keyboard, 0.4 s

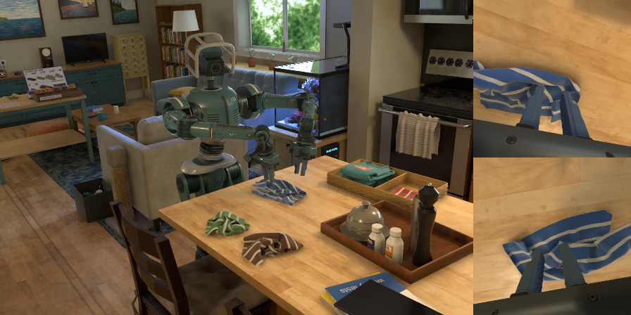R 101 745 1820, 12 98 13, -65 -2 76, 24. L 238 751 1897, -16 98 -11, 66 2 -75, 24. Base. Camera 843, -2 33 94, 100 5 0

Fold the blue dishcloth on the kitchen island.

R> a68 r21 w27 k1 e3 l1 L> r22 w38 k1 e4 l1
